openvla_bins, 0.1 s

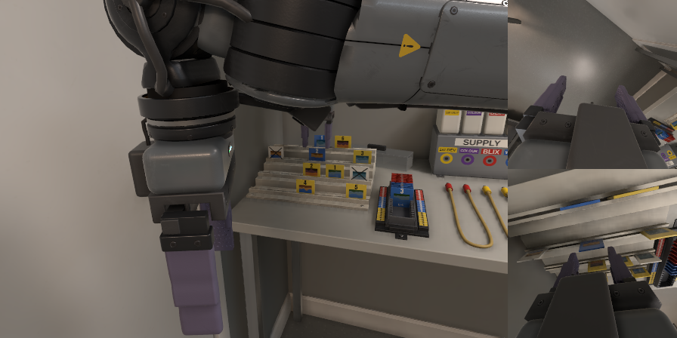R 187 -78 997, 6 94 34, 92 8 -37, 56. L -36 87 286, 6 94 34, 2 -34 94, 94. Base. Camera 397, -6 -94 -34

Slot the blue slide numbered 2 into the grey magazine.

128 133 130 128 128 128 153 128 128 128 128 128 128 255 128 128 128
